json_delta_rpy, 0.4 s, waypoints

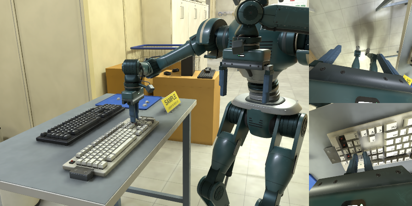R 466 -306 49, 0 0 -100, 92 40 0, 17. L 489 170 228, 0 0 -100, 0 -100 0, 110. Base. Camera 1171 508 419, -68 -68 -28, -70 72 -3

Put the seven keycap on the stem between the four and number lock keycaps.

{"right": {"position": {"x": -1.3, "y": -1.0, "z": -4.8}, "rotation": {"roll": 0.0, "pitch": 0.0, "yaw": -0.5}, "grip": 0.13}, "base": {"forward": 0.1, "left": 0.0, "turn_left": 0.0}}
